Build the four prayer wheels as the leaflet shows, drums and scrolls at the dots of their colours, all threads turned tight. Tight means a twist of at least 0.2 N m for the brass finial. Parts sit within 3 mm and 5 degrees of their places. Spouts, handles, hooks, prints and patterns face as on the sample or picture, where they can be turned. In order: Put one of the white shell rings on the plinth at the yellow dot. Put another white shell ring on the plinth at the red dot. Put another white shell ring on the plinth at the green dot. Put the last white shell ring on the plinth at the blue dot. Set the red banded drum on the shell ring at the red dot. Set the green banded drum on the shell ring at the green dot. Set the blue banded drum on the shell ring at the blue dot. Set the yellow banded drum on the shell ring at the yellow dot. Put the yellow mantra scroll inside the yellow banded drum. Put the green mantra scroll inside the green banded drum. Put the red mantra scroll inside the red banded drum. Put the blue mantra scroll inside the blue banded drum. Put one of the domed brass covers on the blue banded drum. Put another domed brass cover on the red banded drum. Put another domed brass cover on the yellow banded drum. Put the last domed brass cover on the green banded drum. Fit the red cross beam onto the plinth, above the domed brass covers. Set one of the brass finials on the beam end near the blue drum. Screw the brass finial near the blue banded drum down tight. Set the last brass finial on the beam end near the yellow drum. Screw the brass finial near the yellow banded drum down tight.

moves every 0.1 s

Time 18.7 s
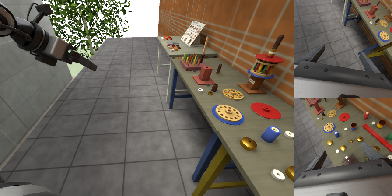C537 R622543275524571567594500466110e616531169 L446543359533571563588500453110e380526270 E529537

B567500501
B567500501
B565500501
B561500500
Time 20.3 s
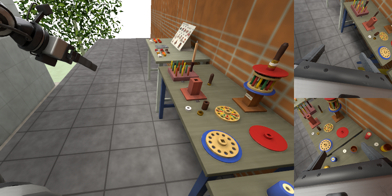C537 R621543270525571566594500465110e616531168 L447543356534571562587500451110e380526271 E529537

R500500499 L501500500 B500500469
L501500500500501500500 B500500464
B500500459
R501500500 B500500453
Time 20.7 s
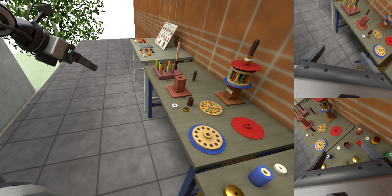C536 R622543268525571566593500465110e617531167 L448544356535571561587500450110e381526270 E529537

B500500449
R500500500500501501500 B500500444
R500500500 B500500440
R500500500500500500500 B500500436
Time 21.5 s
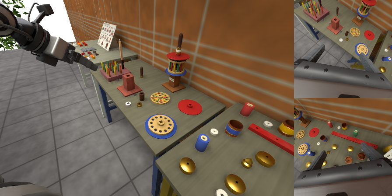C537 R621543268526571566593500463110e615530168 L449543358536571561586500449110e380526272 E529537

R501500499 B500500421
B500500419
B500500418
B500500417
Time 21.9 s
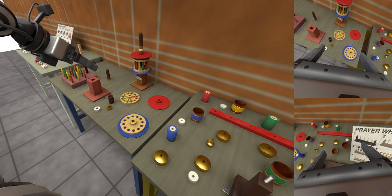C537 R621544264526571566593500463110e615532165 L448545354536571561586500449110e379527267 E529537

B500500416
B500500415
B500500416
B500500416
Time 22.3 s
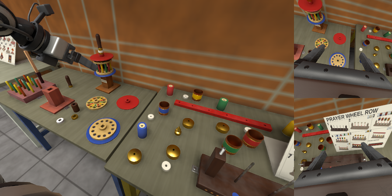C537 R621543268526571566593500463110e615531169 L449543358536571561586500449110e379526272 E529537

B500500417
B500500419
B500500421
B500500422
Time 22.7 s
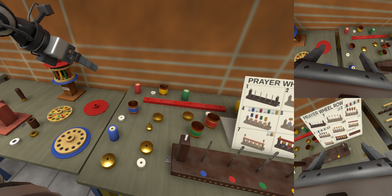C536 R623545269526571566593500463110e618533170 L451545359536571561586500449110e382528273 E529537

B500500424
B500500428
B500500431
B500500434
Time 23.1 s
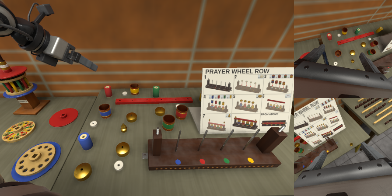C537 R620543265526571566593500462110e613531165 L448543356536571561586500449110e378526270 E529537

B500500438
R499500501 B500500442
B500500447
B500500452
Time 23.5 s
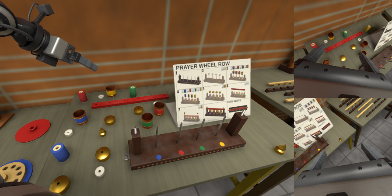C537 R619546267526571566593500464110e614534166 L446546356535571561586500450110e378529270 E529537

L499500500 B500500456
B500500461
B500500466
B500500472
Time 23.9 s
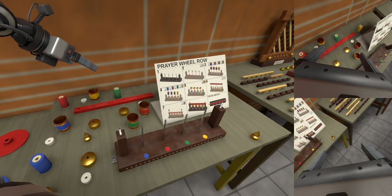C536 R618541271525571566593500464110e613529170 L444542358535571562587500451110e377524273 E529537

B500500478
R500500501 B500500484
L499500499 B500500489
B500500494
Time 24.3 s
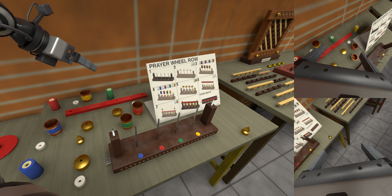C537 R620548271524571566594500465110e615535169 L445548356534571562587500451110e379531271 E529537

hold
hold
hold
R500503500e500503500 L500503500e500503500
R500510500e500510500 L500510500e500510500
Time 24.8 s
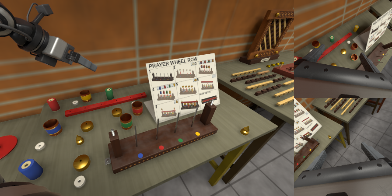C537 R619548271524571566594500465110e615536169 L444548356534571562588500452110e379531271 E529537

R500517500e500517500 L500517500e500517500
R500518500e500519500 L500518500e500520500
R500514500e500515500 L500514500e500516501
Re500508500 L500506500
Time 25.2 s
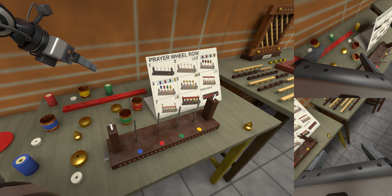C536 R615541273524571566594500465110e611529170 L440541357534571562587500452110e375524272 E529537

R500501500
hold
hold
hold
E507507
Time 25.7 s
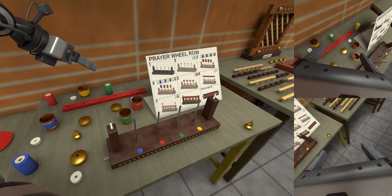C537 R620543269524571566594500465110e616531166 L445543354534571562587500452110e380526269 E529537

E523524
E538539
E539540
hold
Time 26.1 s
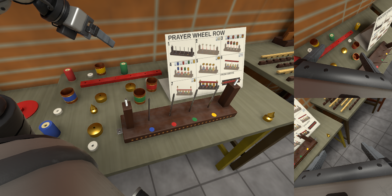C544 R625540257532571563589500454110e608528155 L462540362542571557581500441110e387524286 E537545

hold
hold
hold
hold
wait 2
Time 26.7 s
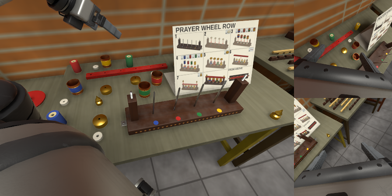C545 R625539252535571561587500450110e604527151 L467539365544571555578500437110e389522292 E538547

L505501503
L511504506
L518511511499497501500
L523519515498493501487
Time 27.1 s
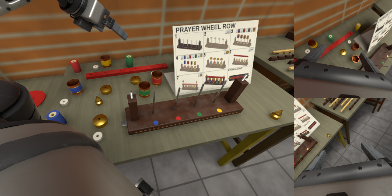C545 R625539252535571561586500450110e604527151 L473542368542572556580500440110e391522298 E538547

L527527517497489502500
L528532518496486503463
L527534517495484503500
L525534516495484502481
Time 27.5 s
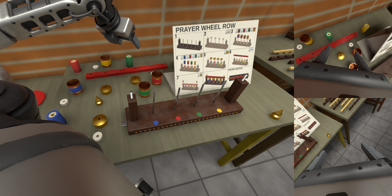C545 R625539252535571561586500450110e604527151 L485557376527577558591500458058e403528316 E538547

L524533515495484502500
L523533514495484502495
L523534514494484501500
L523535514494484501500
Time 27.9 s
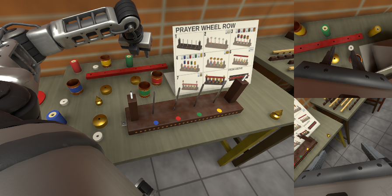C545 R625539252535571561586500450110e604527151 L495571382511582556598499482049e419537329 E538547

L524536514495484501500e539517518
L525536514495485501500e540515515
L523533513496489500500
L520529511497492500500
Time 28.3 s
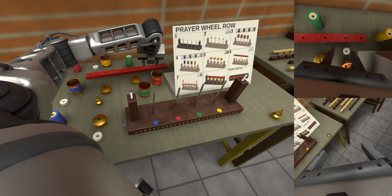C545 R625539252535571561586500450110e604527151 L506587388499586551600500501049e437544336 E538547

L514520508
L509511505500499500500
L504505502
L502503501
